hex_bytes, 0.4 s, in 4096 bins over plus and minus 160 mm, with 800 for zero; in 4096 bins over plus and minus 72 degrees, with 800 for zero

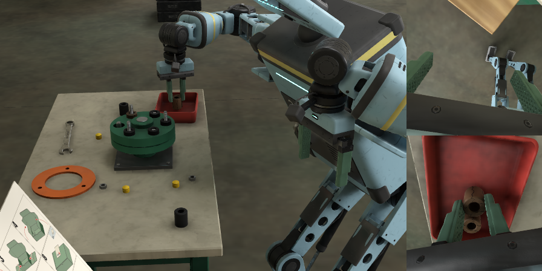R -101 760 1838, 0 100 0, -95 0 -30, 29. L 216 567 1021, 0 100 0, -43 0 90, 110. Base. Camera 817, -1 44 90, 100 2 0

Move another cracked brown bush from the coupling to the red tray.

7FE7FE897800800800CEA800800800800800800000800800800
